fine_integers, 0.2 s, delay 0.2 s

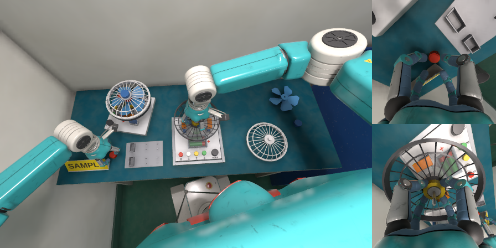R 396 -7 127, -1 0 -100, -1 100 0, 34, tips 0 -23 121, 24 0 122, 0 24 122, -24 0 122. L 395 348 48, 0 1 -100, -23 -97 -1, 39, tips 0 26 123, 26 0 123, 0 -26 123, -27 0 123. Base. Camera 168 91 694, 37 -9 -93, -29 -96 -2
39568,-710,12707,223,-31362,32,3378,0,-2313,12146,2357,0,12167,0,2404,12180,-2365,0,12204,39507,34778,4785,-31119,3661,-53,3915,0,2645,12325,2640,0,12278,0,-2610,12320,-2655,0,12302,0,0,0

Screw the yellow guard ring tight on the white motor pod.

39542,-711,12684,-13215,-28445,26,1878,0,565,10270,-1636,0,9266,0,-1596,9188,1715,0,9112,39509,34759,4785,-31117,3661,-51,3951,0,2669,12333,2672,0,12288,0,-2643,12330,-2688,0,12312,2,0,5
